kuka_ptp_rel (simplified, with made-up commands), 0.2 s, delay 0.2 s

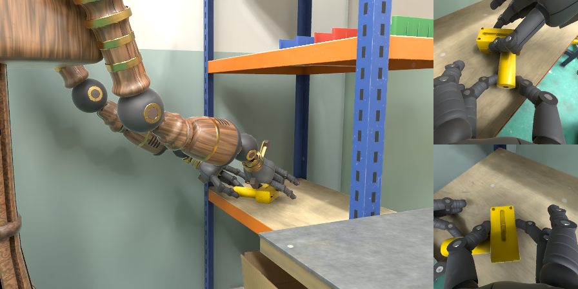R joints 16 -7 59 20 -29 52, 694 -107 568, 73 26 -63, 37 -93 5, 39, tips 0 -34 144, 23 79 145, 0 23 146, -23 77 145. L joints 25 -8 40 55 -48 -9, 633 -24 548, 39 -72 -57, -90 -42 -8, 24, tips 0 22 145, 23 -77 145, 0 -19 146, -23 -84 142. Torso joints 648. Camera -232 -970 873, 63 76 -14, 77 -64 0

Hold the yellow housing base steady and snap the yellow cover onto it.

R: PTP_REL {A1 0.11, A2 0.13, A3 -0.50, A4 0.41, A5 0.35, A6 -0.33}
R: GRIP(25.1)
R: SET_thumb({thumb_x 0.0, thumb_y -20.2, thumb_z 7.7})
R: SET_middle({middle_x 0.0, middle_y 28.1, middle_z 16.8})
L: PTP_REL {A1 -0.05, A2 -0.01, A3 0.08, A4 -0.04, A5 -0.04, A6 0.02}
L: GRIP(9.3)
L: SET_thumb({thumb_x 0.0, thumb_y 9.5, thumb_z 3.0})
L: SET_middle({middle_x 0.0, middle_y -14.9, middle_z 6.1})
L: SET_ring({ring_x 0.0, ring_y -2.7, ring_z -0.9})
